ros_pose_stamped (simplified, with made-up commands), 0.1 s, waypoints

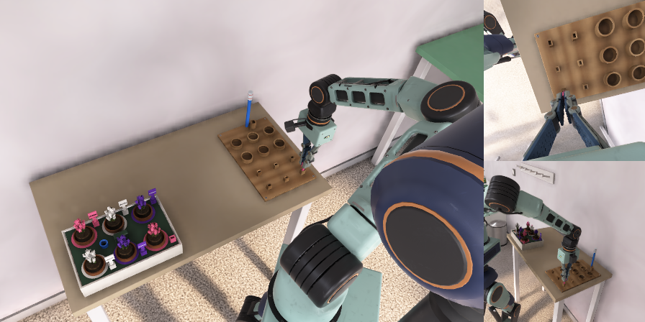R 91 -484 69, 0 0 -100, 73 -68 0, 3. Base. Camera 117 355 1018, 13 -63 -77, -96 -28 7
pose: {position: {x: 0.0913, y: -0.4838, z: 0.0693}, orientation: {x: -0.917, y: -0.400, z: 0.000, w: 0.000}}
gripper: {position: 0.0034}
base: {forward: 0.0000, left: 0.0000, turn_left: 0.000}

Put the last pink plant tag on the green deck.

pose: {position: {x: 0.0918, y: -0.4832, z: 0.0914}, orientation: {x: -0.917, y: -0.400, z: 0.000, w: 0.000}}
gripper: {position: 0.0000}
